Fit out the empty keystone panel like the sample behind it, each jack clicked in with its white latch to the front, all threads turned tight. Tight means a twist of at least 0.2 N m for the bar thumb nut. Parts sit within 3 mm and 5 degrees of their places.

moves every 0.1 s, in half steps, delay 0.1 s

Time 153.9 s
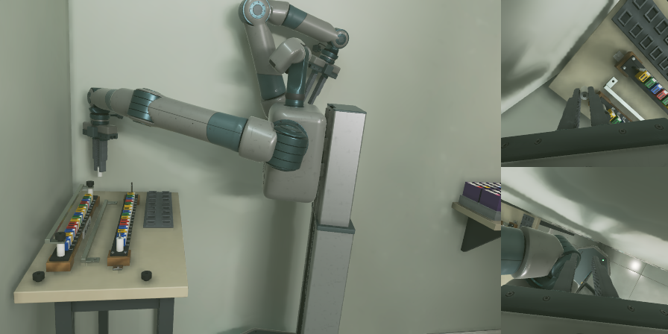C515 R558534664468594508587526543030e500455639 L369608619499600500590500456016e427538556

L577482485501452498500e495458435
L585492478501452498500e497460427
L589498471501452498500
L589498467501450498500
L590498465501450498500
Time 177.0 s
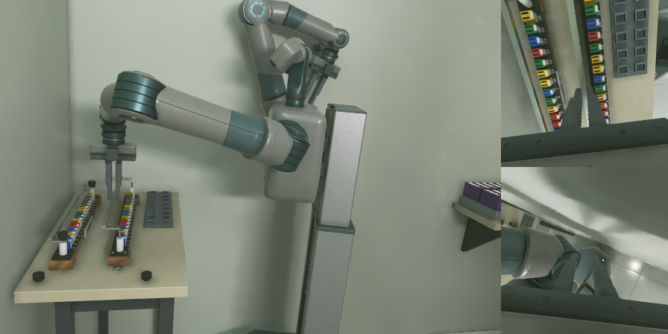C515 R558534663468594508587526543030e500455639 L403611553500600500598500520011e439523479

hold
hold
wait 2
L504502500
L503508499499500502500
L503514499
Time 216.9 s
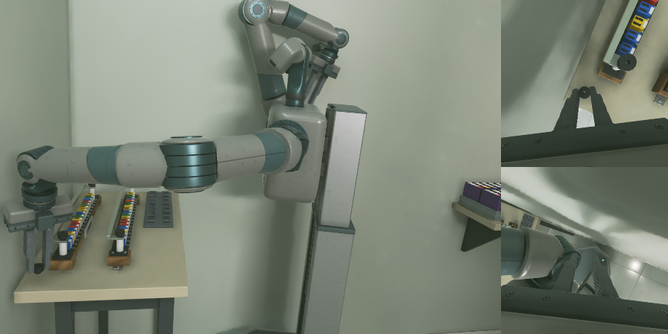C515 R558534663468594508587526543030e500455639 L384625470486598514573500568023e475546437

L507402539
L510434577
L515468611
L517486630
L518494637
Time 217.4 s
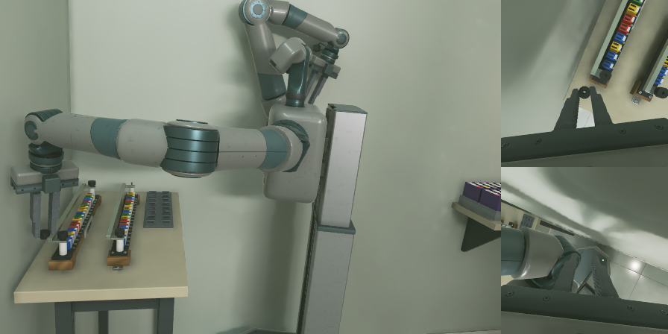C515 R558534663468594508587526543030e500455639 L386608479486598514573500568023e474539438

L519496640e452478536
L518498641
L518498641
L518498641
L518498641
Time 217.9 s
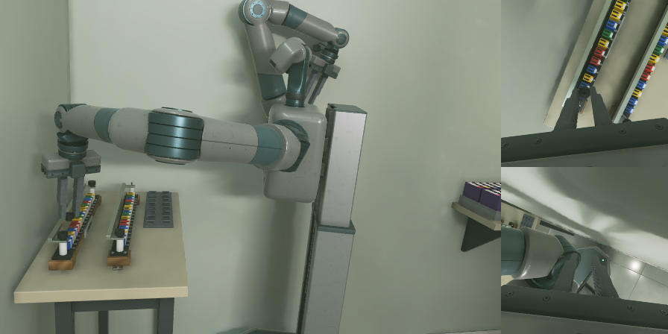C515 R558534663468594508587526543030e500455639 L389607506487598514573500568023e465535445

L519498640e436478564
L519498640e435474570
L520498641
L518498641
L520498642
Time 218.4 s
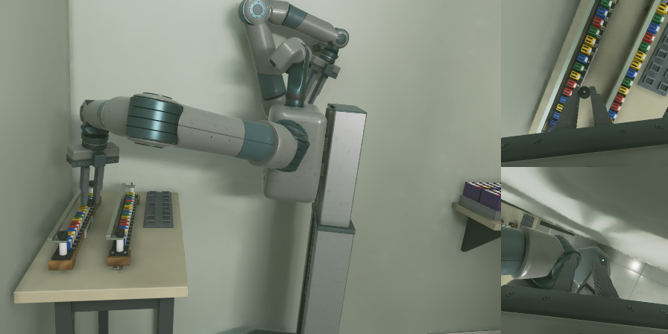C515 R558534663468594508587526543030e500455639 L392607534487598514573500568023e452531458

L518498641e436480595
L519498640
L519498640
L519498640
L518498641
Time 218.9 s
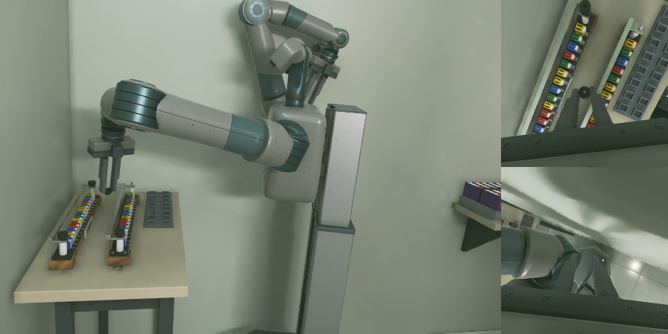C515 R558534663468594508587526543030e500455639 L395607562487598514573500568023e439527477

L516498641e453486620
L519498640
L519498640
L519500635
L516508618
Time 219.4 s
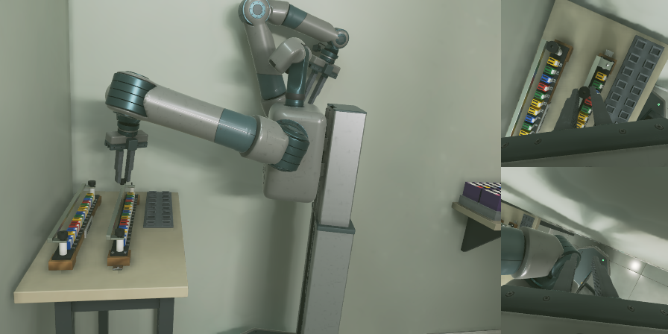C515 R558534663468594508587526543030e500455639 L399607591487598514573500568023e430524501

L513518594
L509518558
hold
L503502508
hold
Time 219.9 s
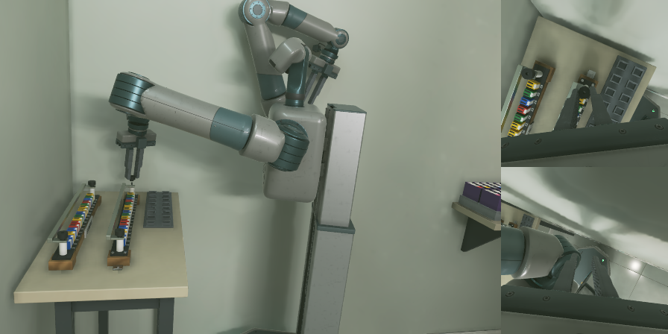C515 R558534664468594508587526543030e500455639 L401610609487598514573500568023e426526518

hold
hold
L503504499
L503510499
L503516499
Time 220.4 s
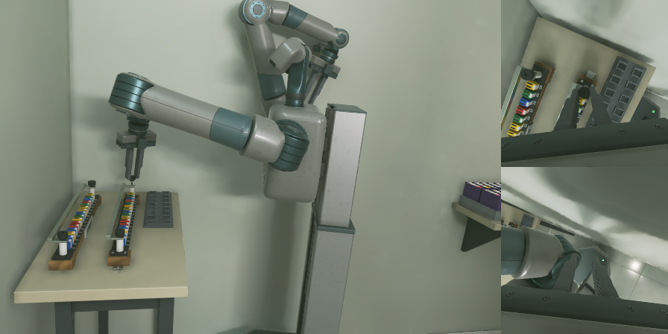C515 R558534663468594508587526543030e500455639 L401611609487598514573500568023e426526518

L503520499
hold
L503518499
hold
hold
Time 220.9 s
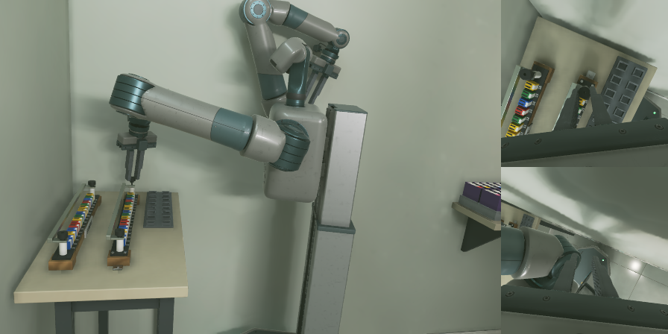C515 R559534663467594508587526543030e500455639 L401611609486598515573500568023e426527518

L502506501
L501498503
hold
L501500503
L502506501e500498504
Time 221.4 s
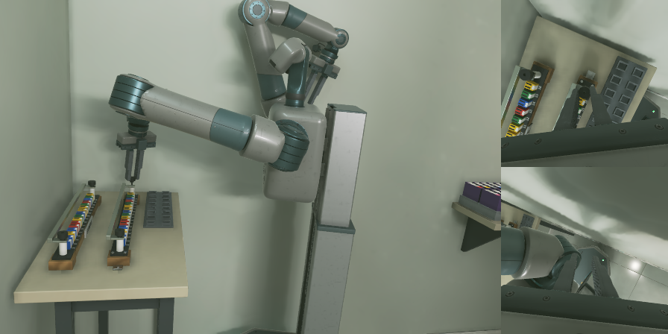C515 R558534663468594508587526543030e500455639 L401611609487598514573500568023e426527518

L504512502
L504514502
hold
hold
L505504496
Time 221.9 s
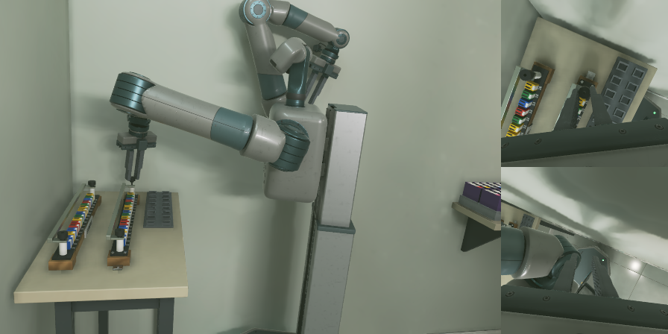C515 R559534663468594508587526543030e500455639 L401611609486598515573500568023e426526519

L505496491
L505498491
L504500493
L505506496
L503512499
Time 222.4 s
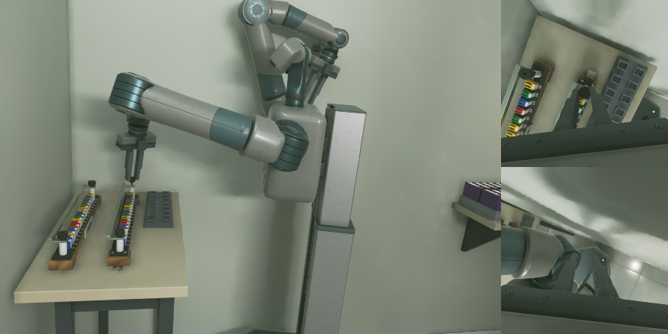C515 R558534663468594508587526543030e500455639 L401612608487598515573500568023e426526517

hold
hold
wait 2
L503498499
hold
hold
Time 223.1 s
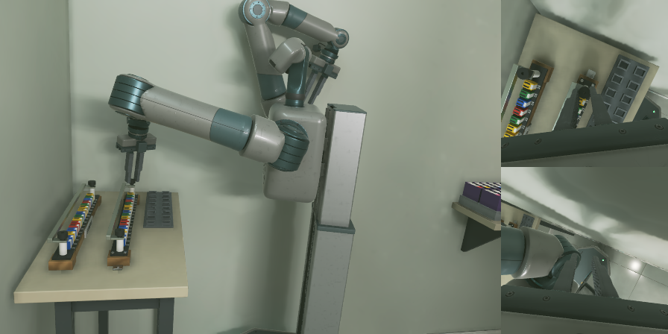C515 R558534663468594508587526543030e500455639 L401613608487598515573500568023e426527518

hold
L504498497
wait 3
L502500496500500500510
L502500496500500500509
hold
L503498499
L502498501495500497500
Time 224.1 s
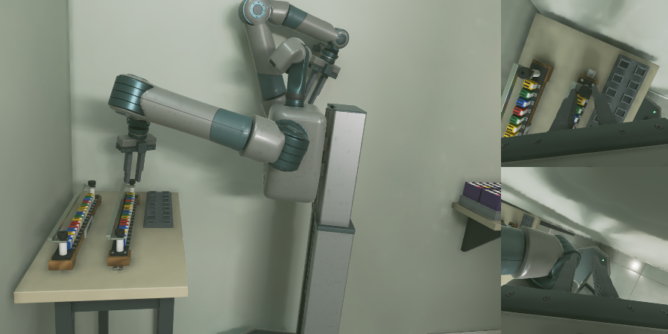C515 R558534663468594508587526543030e500455639 L401613608487598515573500568032e426527517

L501500503488500489500
L501502503480500483500
L502504505476500477500
L503504504480474478500
L504500502488428485500
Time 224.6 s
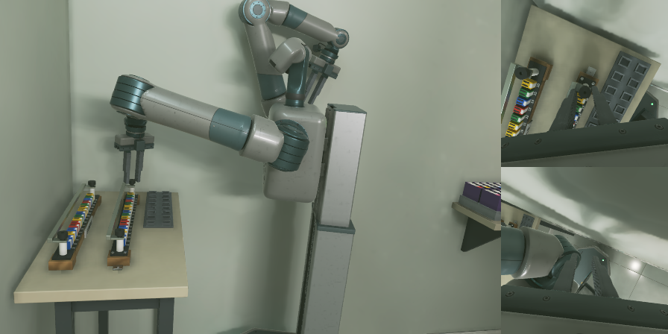C515 R558534663468594508587526543030e500455639 L401614608494600506573500568032e425528524

L503498499495382493500
L503496499498356499500e508470520
L502498496499346502500
L503498499499342502500
L501498498499342502500
